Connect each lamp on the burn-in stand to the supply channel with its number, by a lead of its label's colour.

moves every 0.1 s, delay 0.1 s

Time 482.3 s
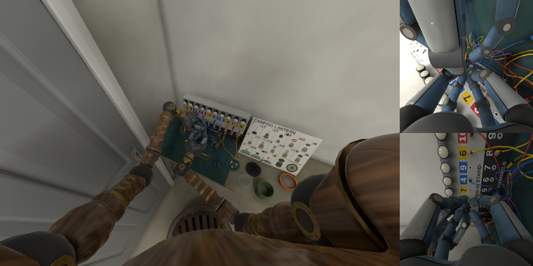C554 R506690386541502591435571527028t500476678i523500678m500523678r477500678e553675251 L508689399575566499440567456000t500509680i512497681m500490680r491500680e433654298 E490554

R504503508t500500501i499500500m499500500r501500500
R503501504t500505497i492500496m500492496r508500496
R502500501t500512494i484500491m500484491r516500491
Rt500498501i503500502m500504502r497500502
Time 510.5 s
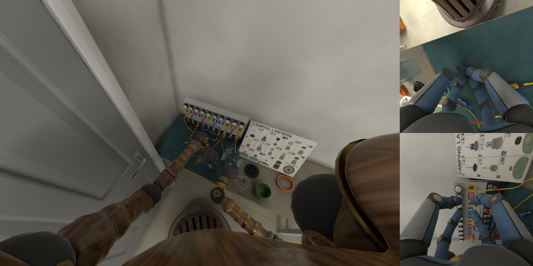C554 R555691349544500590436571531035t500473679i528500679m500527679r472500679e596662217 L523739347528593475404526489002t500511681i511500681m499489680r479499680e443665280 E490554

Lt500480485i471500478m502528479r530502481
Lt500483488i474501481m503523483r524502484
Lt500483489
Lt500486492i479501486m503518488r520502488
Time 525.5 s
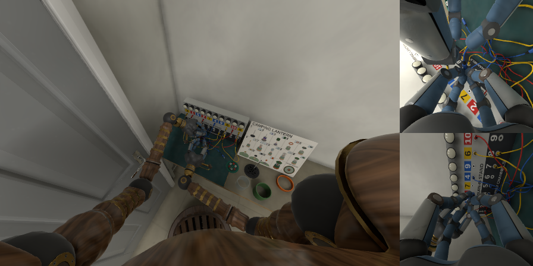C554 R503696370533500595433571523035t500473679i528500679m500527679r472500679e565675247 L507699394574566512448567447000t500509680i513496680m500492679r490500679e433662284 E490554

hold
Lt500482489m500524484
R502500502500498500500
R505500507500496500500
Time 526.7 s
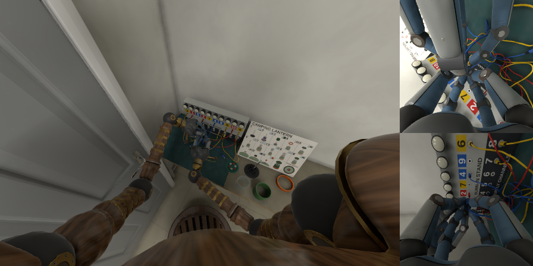C554 R508701384520501598430570513024t500477677i521500677m500522677r478500677e567675245 L507699394574566512448567447000t500509680i513497681m500492679r489501680e433662284 E490554

R501501503t500509495i487500493m500487493r514500493
Rt500501499i497500499m500498499r503500499
Rt500506498i490500495m500491496r510500495
Rt500503499i494500497m500496498r505500498
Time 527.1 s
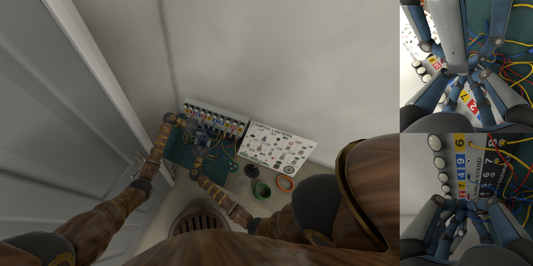C554 R509702386520501598430570513013t500482675i515500674m500515673r486500674e567675246 L507699394574566512448567447000t500509680i513497681m500492679r489501680e433662284 E490554

Ri495500498m500495498r504500498
Rt500499501i500500501m500501501r498500501
hold
Rt500497502i502500501m500503502r497500502
R500499500i502500501
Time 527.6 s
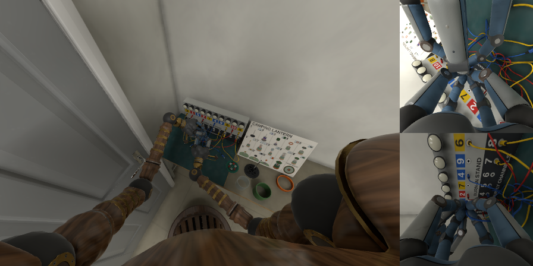C554 R509702386520502598430570513010t500483675i513500674m500514674r487500674e567675246 L507699394574566512448567447000t500509680i513497681m500492679r489501680e433662285 E490554

Rt500499501i501500501
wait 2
Rt500501500
Ri498500500m500499500r501500500
Rt500502499i497500499m500498499r502500499
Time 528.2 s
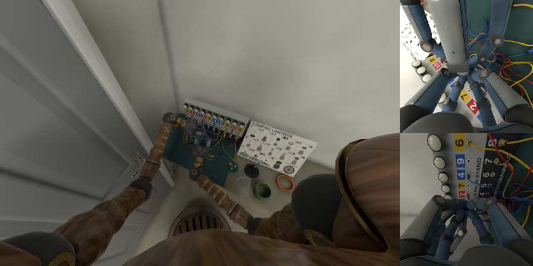C554 R509702386520501598430570513014t500482677i515500675m500516675r485500675e567675246 L507699394574566512448567447000t500509680i513497681m500492679r489501680e433662285 E490554

Rt500503499i496500498m500496499r504500499 Lt500481488i471503481m500526482r527499482
Rt500504498i495500497m500496498r504500498 Lt500478485i467503477m500530478r531499478
Ri495500497m500496498r504500498 Lt500474483i463503473m500534474r535499474
Rr504500498 Lt500472480i459504468m500538469r539499469
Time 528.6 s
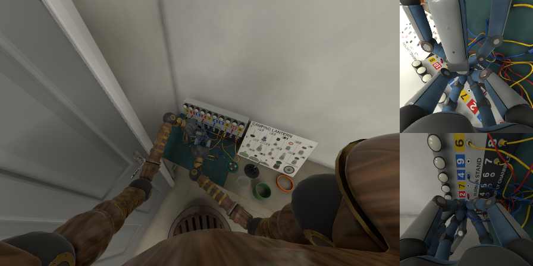C554 R509702386520501598430570513010t500484676i513500675m500513674r487500674e567675246 L507699394574566512448567447000t500509680i513496681m500492679r489501680e433662285 E490554

Rt500499501i500500501m500502501r499501501 Lt500469477i456504463m500542464r543500464
Lt500467474i452504459m500545460r546499460
hold
Ri498501499
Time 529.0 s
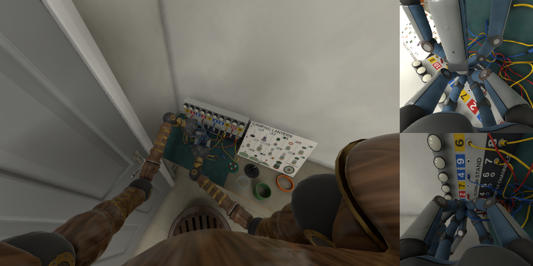C554 R509702386520501598430570513010t500484676i514499676m500514675r487500675e567675246 L507699394574566512448567447000t500509679i513496680m500493679r490501679e433662285 E490554

Rm500500501r501500500 Lt500469477i455504463m500542464r543499464
Lt500468476i454504461m500543462r544499462
Rm500499500 Lt500467475i453504459m500544460r546499460
Rt500501500
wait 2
Rm500499500
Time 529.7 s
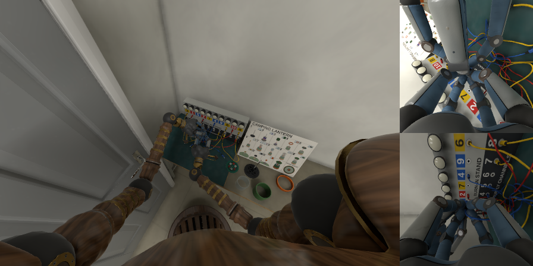C554 R509702386520501598430570513010t500484677i513500676m500514676r487500676e567675246 L507699394574566512448567447000t500508679i512495680m500493679r490501679e433662285 E490554

hold
hold
Rr501500500
hold
hold
Ri497500499
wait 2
Lt500471478i457504464m500540465r541499465
Rr502500499 Lt500486488i475504481m500521482r523499482
Lt500505497i499504495m500496496r499499496
Lt500512500i508504499m500487500r490499500
Ri498500499
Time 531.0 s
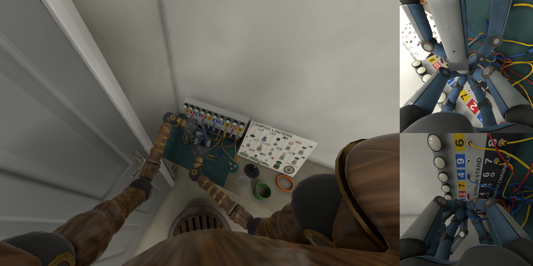C554 R509702386520501598430570513010t500484677i513500676m500514676r487500676e567675246 L507699394574566512448567447002t500512677i513497678m499490676r487501678e433662285 E490554

Rt500501500r501500500 Li507502502
Ri497500499m499498499r502500499 Li507502502
Rt500496502i506500503m499506503r494500503 Lt500502501i508502503
Rt500501502m499501503 Lt500502501i509502503
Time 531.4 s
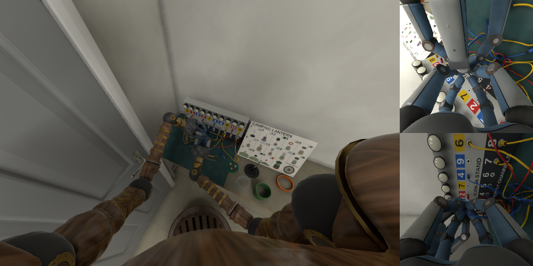C554 R509702386520502598430570513009t500485677i512500676m500513676r488500676e567675246 L507699395574566512448567447020t500520679i516499677m499480678r480500679e433662285 E490554

Rr494500503
R500499499t500504501 L500499499i508503503
Rt500505500m500498502 Li509503504
Rt500506499m500497501
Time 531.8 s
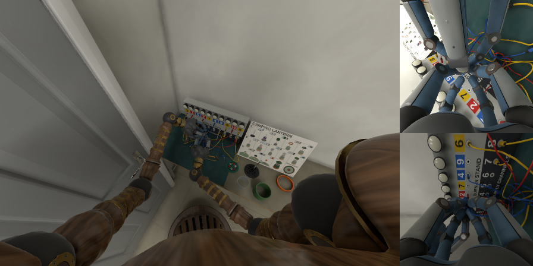C554 R509702386520502598430570513009t500485680i518500679m500513678r483501678e567675246 L507699395574566512448567447022t500521679i519500677m499480679r480500679e433662285 E490554

Rt500507499m500496500 Lt500501500i508502504
Rt500507499m500494500 Li509502504
Rt500504497i496500498m500496497r502498499 Lt500499500
Rt500511492i484500491m500484489r514499492 Li509502505
